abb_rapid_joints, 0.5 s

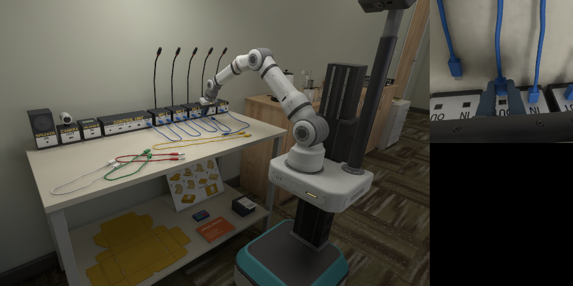R joints 91 45 77 1 32 -1, 47 -740 843, 0 -43 -90, 100 0 0, 15. Torso joints 385. Base. Camera 1000 507 1301, -60 -70 -38, -77 63 3
MoveAbsJ [91.1,45.3,76.9,0.6,32.4,-1.4], vmax, fine, tool0;
g_MoveTo 14.8;
Set_torso [385.4];
Set_base [0.0,0.0,0.0];

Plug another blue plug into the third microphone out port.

MoveAbsJ [91.2,48.4,70.8,0.6,35.3,-1.4], vmax, fine, tool0;
g_MoveTo 0.0;
